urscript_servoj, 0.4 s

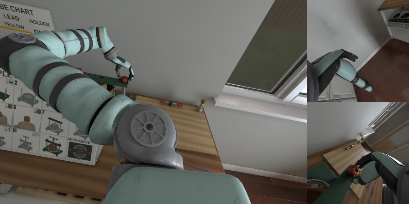R joints 106 38 108 88 -112 -88 101, 228 -655 1008, -1 -1 -100, -99 -14 2, 28, tips 11 19 104, 18 60 106, 3 59 105. L joints -15 92 50 125 115 -93 62, 395 396 1073, 0 0 -100, -100 0 0, 81, tips 13 10 103, 18 -89 104, 3 -89 105. Torso joints 209. Base. Head -85 38. Camera 88 -86 1342, -4 -79 -62, -98 -9 17
servoj([1.8432, 0.6671, 1.8875, 1.5372, -1.9512, -1.5303, 1.7620]) # right
rq_move(165) # right
set_thumb([0.011, 0.019, 0.104]) # right
set_index([0.018, 0.060, 0.106]) # right
set_middle([0.003, 0.059, 0.105]) # right
servoj([-0.2672, 1.5989, 0.8706, 2.1850, 2.0097, -1.6302, 1.0783]) # left
rq_move(0) # left
set_thumb([0.013, 0.010, 0.103]) # left
set_index([0.018, -0.089, 0.104]) # left
set_middle([0.003, -0.089, 0.105]) # left
set_torso([0.209])
set_base([0.000, 0.000, 0.0000])
set_head([-1.4830, 0.6628])

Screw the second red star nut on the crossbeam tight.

servoj([1.8414, 0.7128, 1.9001, 1.4667, -1.9394, -1.6447, 1.9190]) # right
rq_move(152) # right
set_thumb([0.011, 0.016, 0.104]) # right
set_index([0.018, 0.063, 0.106]) # right
set_middle([0.003, 0.062, 0.105]) # right
servoj([-0.2672, 1.6008, 0.8697, 2.1846, 2.0097, -1.6299, 1.0790]) # left
set_base([0.000, 0.000, -0.0001])
set_head([-1.4817, 0.6627])
